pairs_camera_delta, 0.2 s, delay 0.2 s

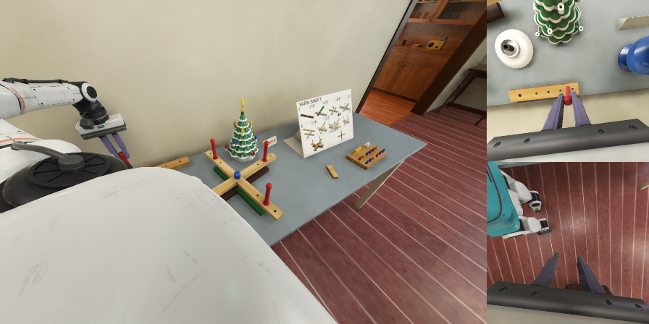R 366 296 37, 0 73 68, 97 -18 19, 47. L -500 -24 673, 0 73 68, -85 35 -38, 20. Base. Head 52 43. Camera 606, 0 -73 -68

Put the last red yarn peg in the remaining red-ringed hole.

R: position x=+0 y=+0 z=+0 rotation rx=+0.1 ry=+0.0 rz=+0.0 | L: position x=+89 y=+4 z=-43 rotation rx=-0.2 ry=-1.9 rz=-2.1 grip=-20 | base forward=+0 left=+0 turn_left=+0.0
